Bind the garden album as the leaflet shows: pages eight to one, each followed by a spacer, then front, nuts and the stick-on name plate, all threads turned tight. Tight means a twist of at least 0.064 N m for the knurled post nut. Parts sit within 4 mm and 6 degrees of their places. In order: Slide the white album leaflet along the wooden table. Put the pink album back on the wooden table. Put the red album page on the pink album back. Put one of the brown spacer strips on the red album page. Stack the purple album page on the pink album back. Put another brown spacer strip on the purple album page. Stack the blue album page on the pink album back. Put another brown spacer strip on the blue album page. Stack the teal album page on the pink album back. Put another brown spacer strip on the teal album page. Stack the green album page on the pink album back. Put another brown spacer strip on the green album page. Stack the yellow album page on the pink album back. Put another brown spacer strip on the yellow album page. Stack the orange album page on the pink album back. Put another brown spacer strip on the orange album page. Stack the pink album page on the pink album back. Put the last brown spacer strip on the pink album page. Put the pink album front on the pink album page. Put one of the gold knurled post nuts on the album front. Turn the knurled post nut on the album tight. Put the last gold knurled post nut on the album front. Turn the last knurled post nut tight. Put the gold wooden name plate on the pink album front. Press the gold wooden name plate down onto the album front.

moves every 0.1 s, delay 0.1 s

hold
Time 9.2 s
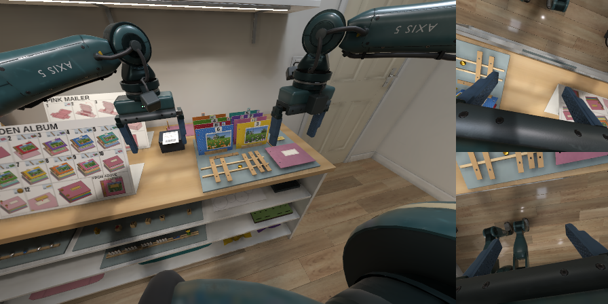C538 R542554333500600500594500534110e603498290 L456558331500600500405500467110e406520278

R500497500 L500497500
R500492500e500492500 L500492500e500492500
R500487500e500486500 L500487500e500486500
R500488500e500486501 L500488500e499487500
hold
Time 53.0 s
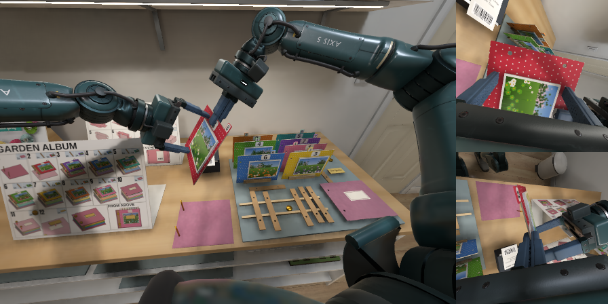C538 R490543334447582481422443473001e587515315 L479555342571556543554418518110e395505262

L500500500500500500460
L500501500500500500460
L500500500500500500490
L501500500500500500490
L501500500500500500490
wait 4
R499500500500500501527
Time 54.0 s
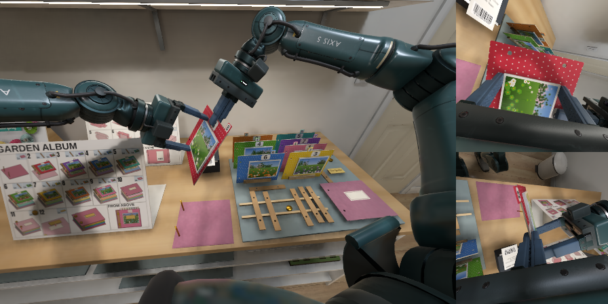C538 R490543333447582481422443473001e587515315 L479555342571556543554418518094e395504262

hold
hold
hold
L499500500
hold
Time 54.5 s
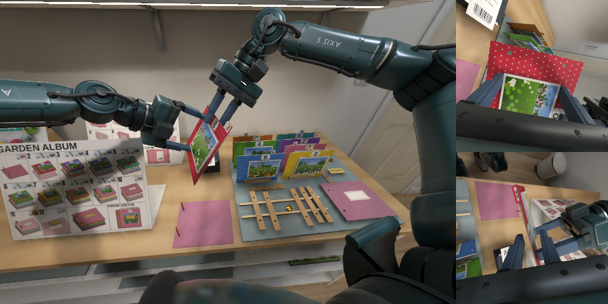C538 R490543333446582481423443473028e587515315 L479555342571556543554418518094e395505262

R504494501
R511483504
R513481505 Le498504501
R508489503 Le495510502
Le492516503
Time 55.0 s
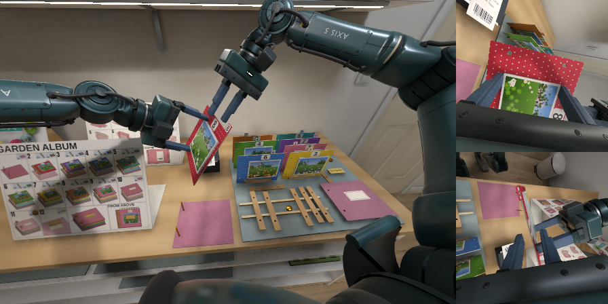C538 R494537335446582481423443473028e588514314 L479555342571556543554418518094e394506262

Le490520503
Le490522503
Le491523503
Le492525504
L500501500e493528505
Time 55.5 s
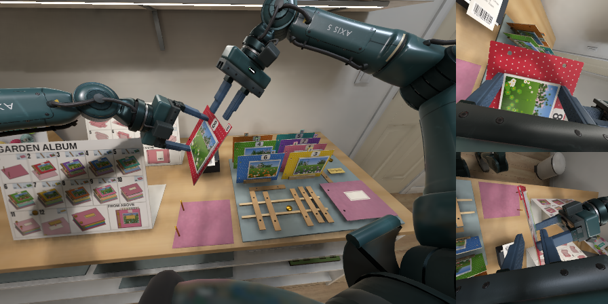C538 R494537335446582481423443473028e588514314 L479555342571556543554418518094e389517264

Le493530504
R509496501501495500500 L499507498497496502500e497518503
R524489503503489500500 L499516493492490505500e502494500
R533497502506480501500 L501527487487483508500e510469499
R533517498509471502500 L501535482483477511500e520458502
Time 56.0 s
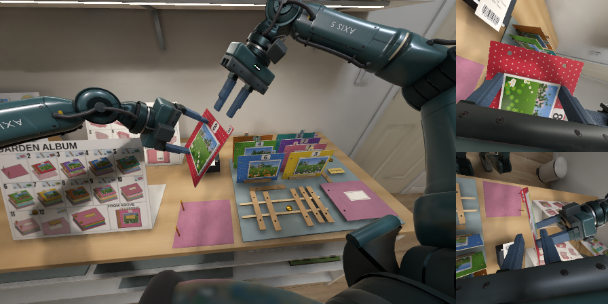C538 R500535336448583478426444463028e591515313 L479559340564562545555422529094e389520265

R531532495511466503500 L499540479481473512500
R531536495511464503500 L497543478480472513500
R531535495511464502500 L497542477480472513500
R531535496511464502500 L498541476480472513500
R531536496511464502500e511512495 L498541475480471512500
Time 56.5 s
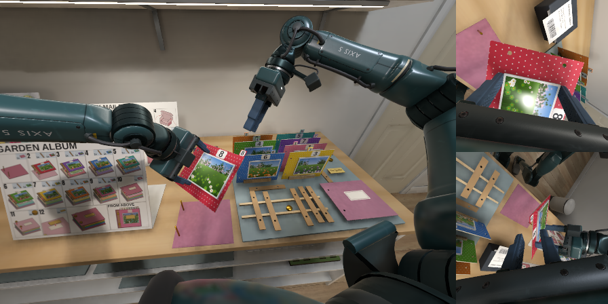C538 R516551333462586466467453418028e597526312 L478581329525588541545452576094e407504271

R532536496511464502500 L499541475480471512500
R532535496512464502500 L499540474480472512500
R532535497512464503500 L499539474480473512500
R531535498511464503500 L500533477483477510500
R531535498511464502500 L501525482487482508500
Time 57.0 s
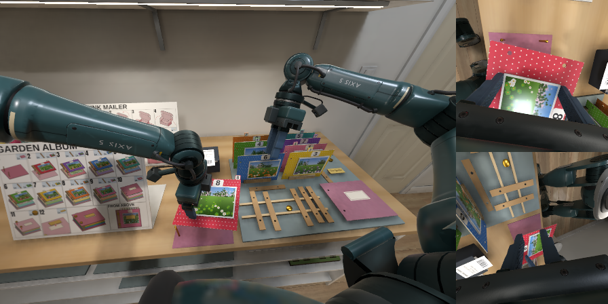C538 R531568332479592465521470407028e603531308 L477600317492599514510487599094e423507280

R531535498511464502500 L500515488492489505500
R531535498511464502500 L500506495496496502500
R531535499511463502500 L500501499
R530535499511463502500
R530535499511464503500
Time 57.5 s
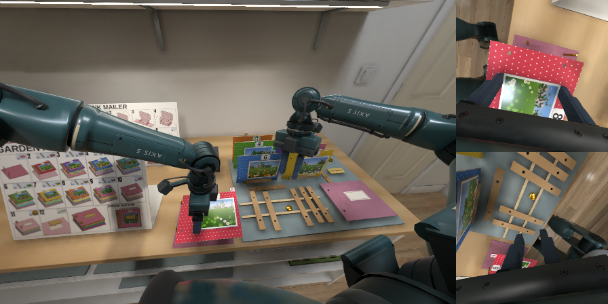C538 R549588331497597478580489440028e613539298 L477607312483598499493500600094e430512284

R530534499511464503500
R529534500511464502500
R528535500511465502500
R522533499508473502500
R514530499505483501500
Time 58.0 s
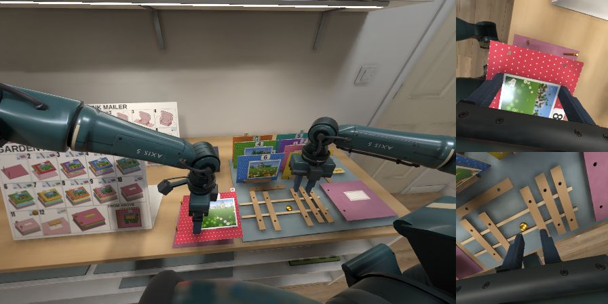C538 R564606330500600497600500498028e622542284 L477607312483598499493500600094e430512284

R505521500502492500500
R502510500501498500500
hold
R500499500
hold
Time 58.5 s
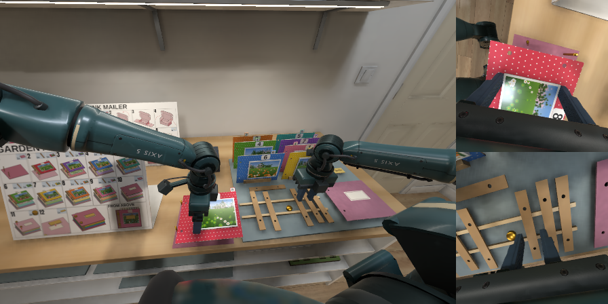C538 R566614330500600500600500508028e622542283 L477607312483598499493500600094e430512284

hold
hold
R499500501
hold
hold
hold
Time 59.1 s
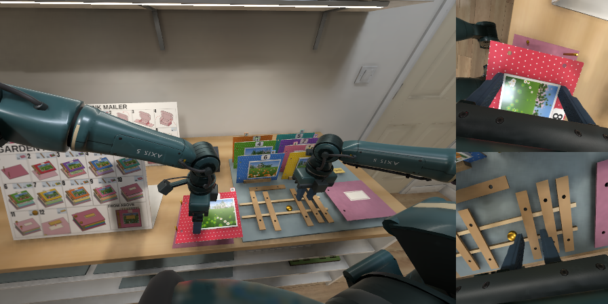C538 R566613331500600500600500508028e622542283 L477607312483598499493500600094e430512284

R499511497 L493502505
R498521495 L486504511
R498524496500500499500 L484505513500501500500
R499519499 L486504511
R500511499 L492502507
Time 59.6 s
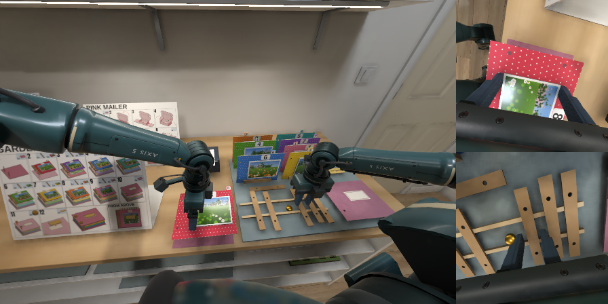C538 R565621329500600500600500508028e621544285 L472609316483598499494500600094e426514284

hold
hold
hold
R500499500500500500472
L500501500
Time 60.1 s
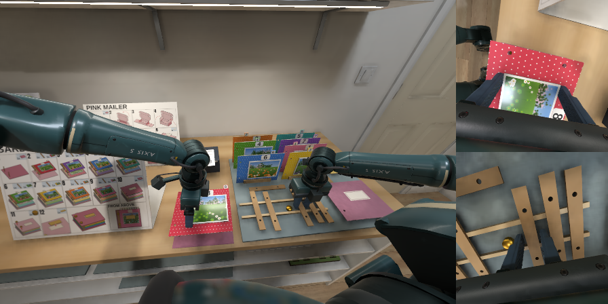C538 R565623329500600500600500508027e621544285 L471609317483598499494500600094e426515284

R500500500 L500503500
L500504500
L500503500501500500500
L500504500
L500505500
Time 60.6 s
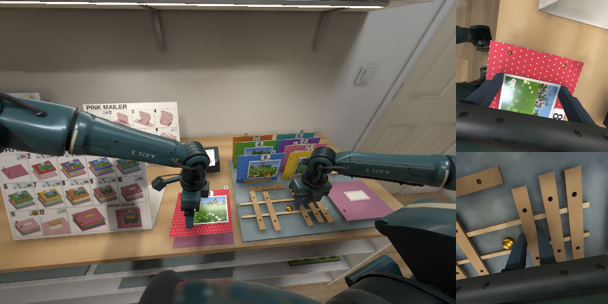C538 R565623329500600500600500508019e621544285 L471611317483598500494499600094e426515284

L500505500
L500505500
L500505500
L500506500
L500506500
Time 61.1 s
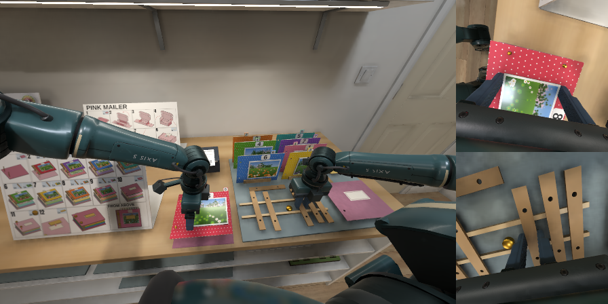C538 R565623329500600500600500508019e621544285 L471613317483598500494499600094e427517285

L500505500
L500505500
L500505500
L500506500
L500505500
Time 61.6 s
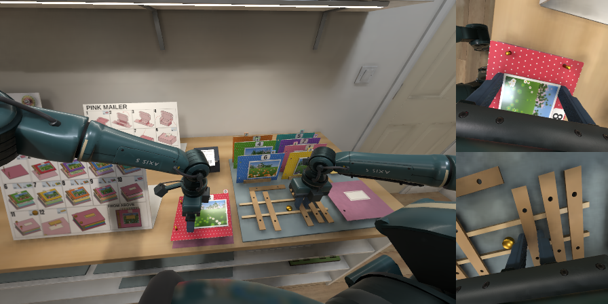C538 R565623329500600500600500508019e621544285 L471616317483598500494499600094e427519286

L500505500
L500505500
L500506500
L500506500
L500505500
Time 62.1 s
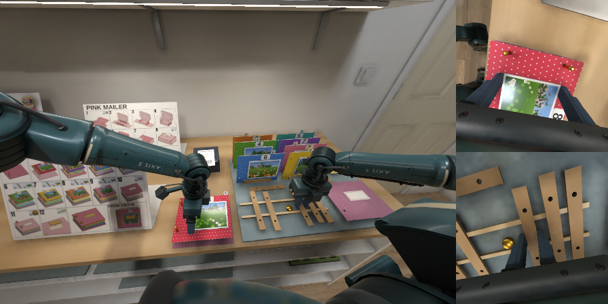C538 R565623329500600500600500508019e621544285 L471619317483598500494499600094e428521287

L500505500
L500505500
L500506500
L500506500
L500506500
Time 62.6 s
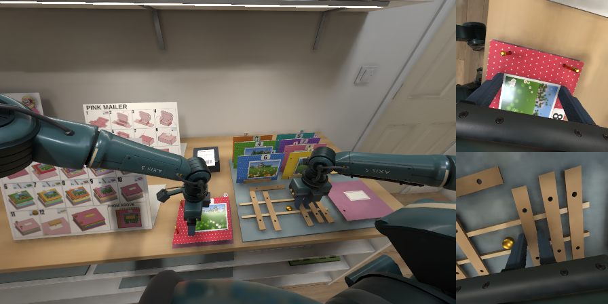C538 R565623329500600500600500508019e621544285 L471622317483598500494499600094e428522287

L500505500
L500505500
L500505500
L500505500
L500505500
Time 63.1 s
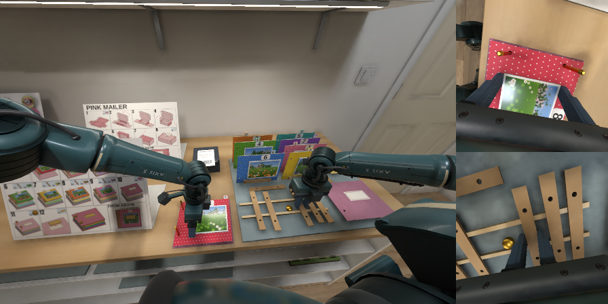C538 R565623329500600500600500508019e621544285 L471625317483598500494499600094e429524288

L500505500
L500505500
L500500500501500500500
hold
hold
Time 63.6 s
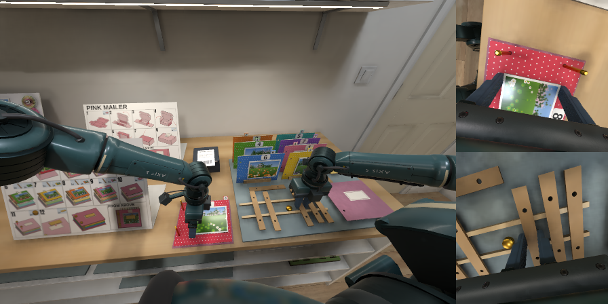C538 R565623329500600500600500508019e621544285 L471626317482598499494500600094e429525288

hold
hold
hold
L500500500500500500514
hold
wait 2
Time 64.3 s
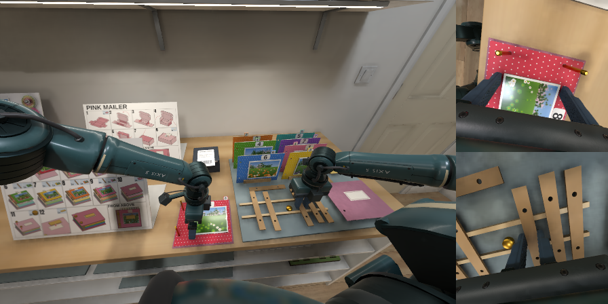C538 R565623329500600500600500508019e621544285 L471626317482598499494500600108e429525288

R498496500 L500496500
R495486499 L500485500
R485480498 L499471500
R469483496 L497460499
R455490495 L489456496
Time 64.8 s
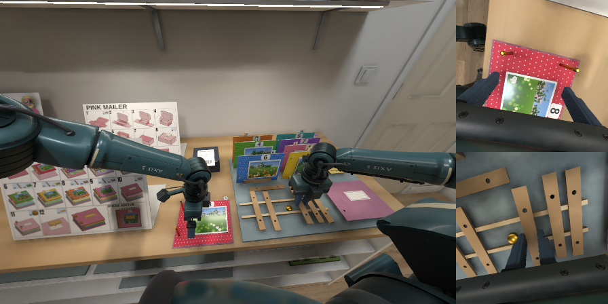C538 R562618329500600500600500508019e621543285 L470620317482598499494500600108e428521287

R449494494 L477461491500500499500
R447496493500501501500 L465468487
R447496493e467505538 L459474484500500500500
R448496493e464503537 L457476483
R448496493e459503536 L457476483
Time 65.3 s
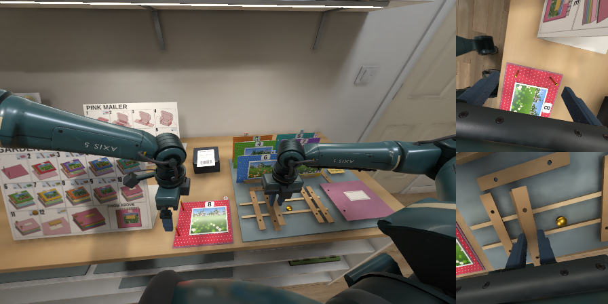C538 R534614325500600500600500507019e604547308 L455600311483599500494499600108e409505273

R447496493 L456476484
R447495493 L456476484
R448496493 L457477483
R448496493 L457476483
R448496493500501500500 L458476484
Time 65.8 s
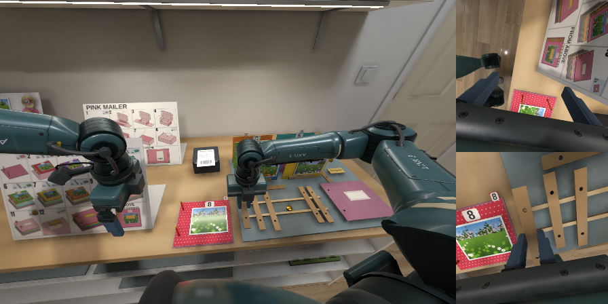C538 R507612322500600500600500507019e579549323 L432587303483599500494499600108e391500253

R448496493 L458477484e469508460
R449496493 L462480485e470517464
R450496494500500501500 L470485488e477517472
R455496494 L480489492e487510482
R464497495 L491494497
